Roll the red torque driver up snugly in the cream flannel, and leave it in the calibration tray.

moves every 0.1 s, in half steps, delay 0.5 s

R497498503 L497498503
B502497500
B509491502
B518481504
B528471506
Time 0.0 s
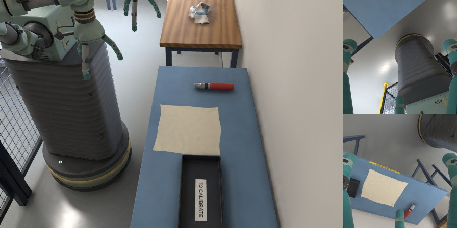C544 R435634456500600501518500598142t500418647i571541647m429541647e367583439 L466634533500600500482500402142t500582647i571459647m429459647e447590599

B536462507
R503502491 B542457508
B545453508
B547451509
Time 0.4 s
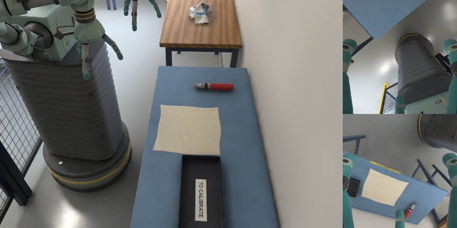C544 R437634454500600500518500598142t500418647i571541647m429541647e370583435 L467633531500600499482500402142t500582647i571459647m429459647e450590596

B547451509
B545454509
B540458508
B533465507
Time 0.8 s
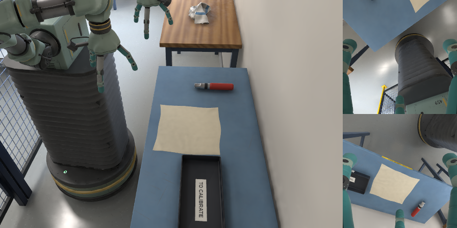C544 R453635435499600501516499599142t500418647i571541647m429541647e386583416 L482634512500600500484500401142t500582647i571459647m429459647e462590578

B525473505
B516483503
hold
hold
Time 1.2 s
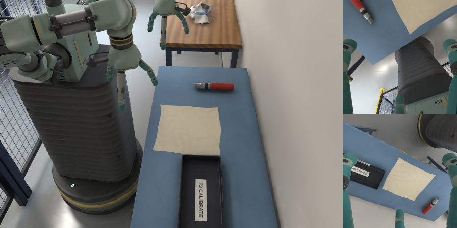C544 R470635415499600501513499599142t500418647i571541647m429541647e403583395 L498634494500600500487500401142t500582647i571459647m429459647e475590560

hold
hold
hold
hold
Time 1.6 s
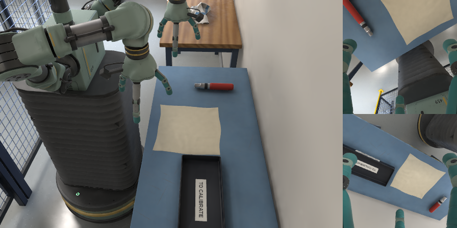C544 R478635407500600501512499599142t500418647i571541647m429541647e410583387 L504634486500600500488500401142t500582647i571459647m429459647e481589553

hold
hold
hold
hold
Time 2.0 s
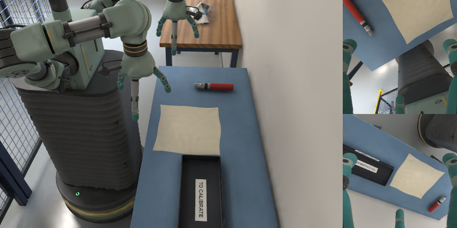C544 R477634409500600500512500599142t500418647i571541647m429541647e410583387 L503634487500600500488500401142t500582647i571459647m429459647e481590552

hold
hold
hold
R496496501
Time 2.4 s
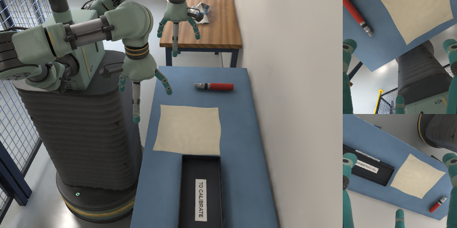C544 R477634408500600501512499599142t500418647i571541647m429541647e410583387 L503634487500600500488500401142t500582647i571459647m429459647e481590552

R493496496
R487496485
R481498473500502497500
R474500461501504496500
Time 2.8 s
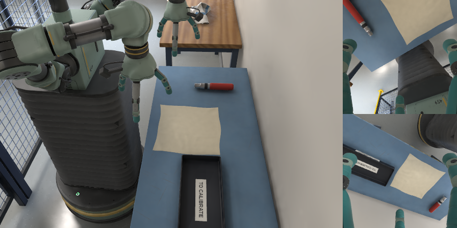C544 R477635408500600501512499599142t500418647i571541647m429541647e410583387 L504634487500600500488500401142t500582647i571459647m429459647e481590552

R467504451
R460506444504504496500e452522475
R453512437e446526472
R447518431506502497500e440534470
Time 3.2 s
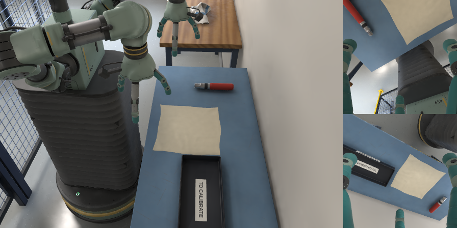C544 R476634406500600501513499599142t500418647i571541647m429541647e409584386 L503634487500600500488500401142t500582647i571459647m429459647e481590552

R441526429507502496500e436544465
R440534427510500496500
R437544430511498497500
R438556434513494496500
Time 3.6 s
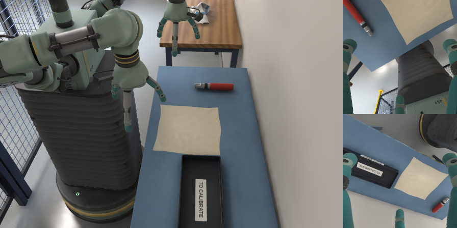C544 R471636398502600502515497599142t500418647i571541647m429541647e402587382 L503634487500600500488500401142t500582647i571459647m429459647e481590552

R440568441514490497500
R446578450517486497500
R453586462517480497500
R464590474518476496500
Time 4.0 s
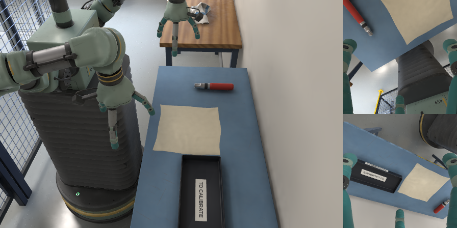C544 R463640387505600507515492599142t500418647i571541647m429541647e391595376 L503634487500600500488500401142t500582647i571459647m429459647e481590552

R474592486517470494500e483602466
R486592497515466493500e494604469
R499590507514460491500e510606470
R512586517511456491500e525600474
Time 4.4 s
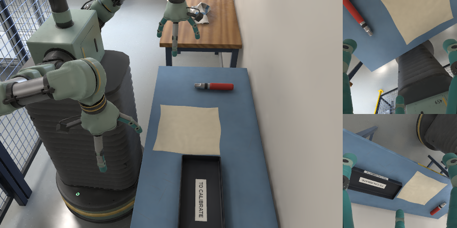C544 R455651378506599516509483598142t500418647i571541647m429541647e382609369 L503634487500600500488500401142t500582647i571459647m429459647e481590552

R523578525510452490500e537596477
R532570534507448487500e551588480
R541562541504446487500e558582484
R547554546501442487500
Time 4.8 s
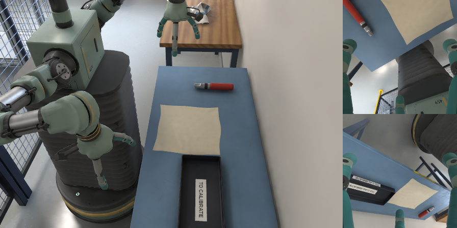C544 R452666377506596526492475596142t500418647i571541647m429541647e379624365 L503634487500600500488500401142t500582647i571459647m429459647e481590552

R553544549498442487500e578562492
R556536552497440486500e581548495 Le503498494
R557526553493440485500e582534499 Le501498493
R560516553490440485500e586522500
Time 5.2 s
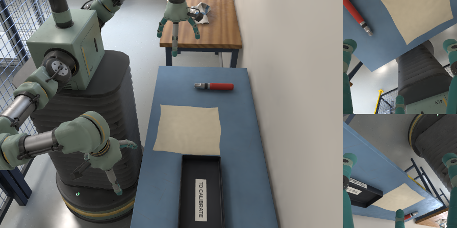C544 R456677381504595532466471590142t500418647i571541647m429541647e385637362 L503634487500600500488500401142t500582647i571459647m429459647e481590552

R559508552486440486500e589512503
R556500549484442487500e588498507 Le499502493
R551494545483444489500e584490509
R549488542482448490500e578480512 Le499502493
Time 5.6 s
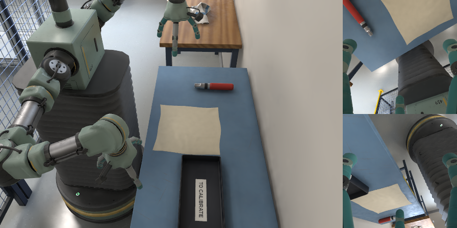C544 R464684388501595532439475575142t500418647i571541647m429541647e396645361 L504634487500600500488500401142t500582647i571459647m429459647e481589552

R544484535480450492500e572476515
R540482531479454490500e564470515
R536478526480458492500e558470515
R531478522480464492500e550466515
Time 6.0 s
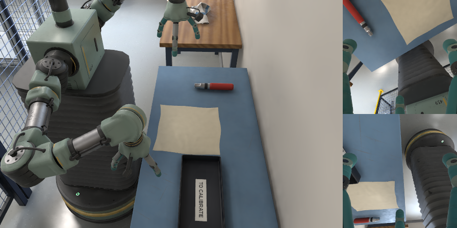C544 R473685395498597525417485554142t500418647i571541647m429541647e408646361 L504634487500600500488500401142t500582647i571459647m429459647e481589552

R527476521480468495500e547466515
R523478517482472496500e540470514
R519480513484476496500e534468514
R514482508487480496500
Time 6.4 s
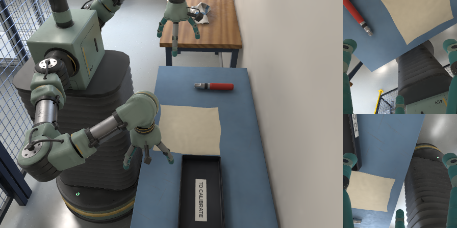C544 R479683399498599515406493533142t500418647i571541647m429541647e418642363 L503634487500600500488500401142t500582647i571459647m429459647e481589552

R510486507490486499500
R506488506493490499500
hold
hold
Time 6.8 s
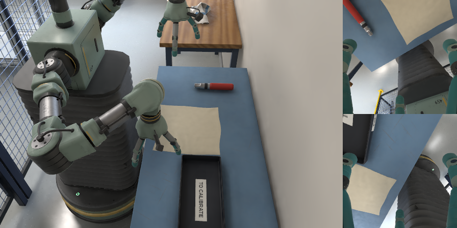C544 R483680402499600505402498518142t500418647i571541647m429541647e424638366 L503634487500600500488500401142t500582647i571459647m429459647e481589552

hold
hold
hold
hold
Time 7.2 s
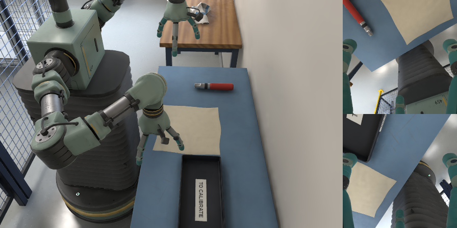C544 R485679402500600501401500512142t500418647i571541647m429541647e426635366 L503634487500600500488500401142t500582647i571459647m429459647e481589552

R499494504
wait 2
R497494503
hold
R497496503
hold
Rt500503500i497498500m503498500 L499498504t500497500i497502500m503502500
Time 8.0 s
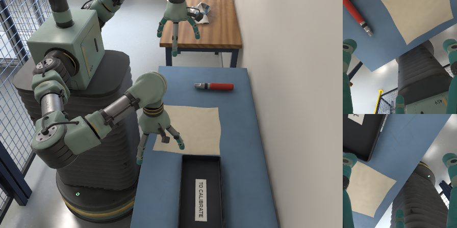C544 R485679402500600500401500511142t500418647i571541647m429541647e426635367 L503634487500600500488500401142t500582647i571459647m429459647e481589552

R499500501t500512500i490494500m510494500 L507510510t500488500i490506500m510506500
R499502501i490494500m510494500 L521526518t500488500i490506500m510506500
R499506501t500510499i491495499m509495499 L540552531t500490500i490505500m510505500
R497508503t500507499i491495499m509495499 L558574540500498500500t500493500i490505500m510505500
R499510504t500506500i490495500m510495500 L571590550t500494500i490506500m510506500
R497512503t500505500i489494500m511494500 L581602554t500495500i491506500m509506500
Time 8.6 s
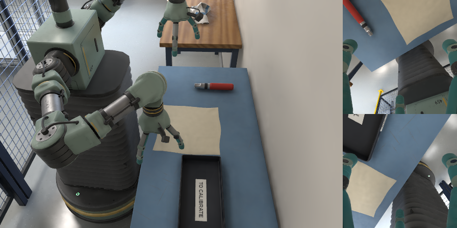C544 R485678402500600500401500511139t500422647i567538647m433538647e426635367 L504634487500600500488500401139t500578647i567461647m433461647e481589552

R497516503t500506500i489494500m511494500 L584608557500498500500t500494500i491506500m509506500
R497518503t500507500i490494500m510494500 L584610557t500493500i491505500m509505500
R499518501t500508500i490494500m510494500 L586610558499496499500t500492500i496502500m504502500
R499518501499498499500t500509500i490494500m510494500 L586610558t500492500i496502500m504502500
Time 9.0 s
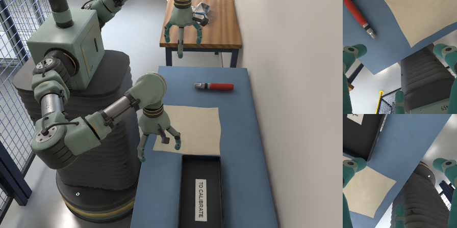C544 R485680402500600500401500511111t500435646i554531646m446531646e426635366 L511643492500600500488500401111t500565647i554468647m446468647e485595557

R499518501t500509500i490494500m510494500 L587610560500496497500t500491500
R497518503t500509500i490494500m510494500 L586610558t500498500i492505499m508505499
R497516503t500511500i490494500m510494500 L581610557t500502500i499501500m501501500
R499512501t500512500i496497500m504497500 L577608553t500498500i498501500m502501500
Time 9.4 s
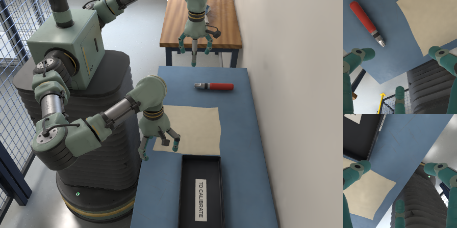C544 R485683403500600500401500511088t500442646i542525647m458525647e426637366 L524660500499600500489500401091t500557647i545474647m455474647e491605562

R499510501t500512500i496497500m504497500 L570604549500498500500i502498500m498498500
R499508501t500512500 L563596545
R497508503t500504499i492495498m508495498 L551580536
Rt500502500i499500500m501500500 L539562529i501500500m499500500
